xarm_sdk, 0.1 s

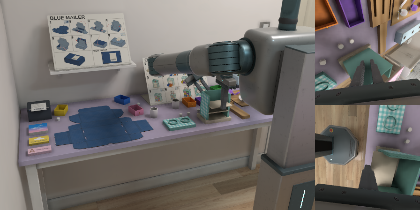R 435 -9 108, 0 -1 -100, 100 -2 0, 0. L 581 -7 106, -51 -45 -73, -1 -85 53, 20. Base. Camera -877 820 762, 87 -30 -39, -33 -95 1
right.set_servo_cartesian([434.9, -8.8, 107.8, -179.9, 0.4, 89.0])
right.set_gripper_position(0)
left.set_servo_cartesian([581.3, -6.9, 106.4, 144.3, 25.4, -17.5])
left.set_gripper_position(135)
base.move(0.0, 0.0, 0.0)

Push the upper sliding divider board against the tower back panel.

right.set_servo_cartesian([459.9, -9.3, 108.1, -180.1, -0.1, 89.0])
left.set_servo_cartesian([579.6, -7.5, 105.5, 144.3, 25.5, -17.6])
